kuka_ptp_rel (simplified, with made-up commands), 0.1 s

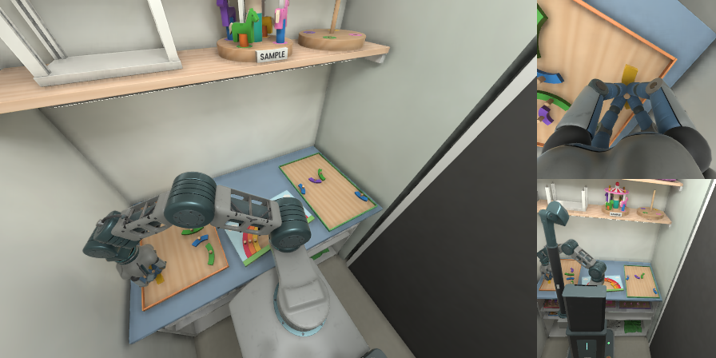R joints 13 -84 49 75 0 56 -3, 380 415 81, 0 0 -100, 29 96 0, 7, tips 0 -12 157, 13 0 157, 0 15 158, -13 0 157. Torso joints 576. Base. Camera 12 128 789, 62 -30 -73, -44 -90 0

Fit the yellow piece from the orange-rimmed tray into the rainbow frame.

PTP_REL {A1 3.10, A2 -2.15, A3 -2.05, A4 3.54, A5 0.10, A6 -1.55, A7 -2.98}
GRIP(0.0)
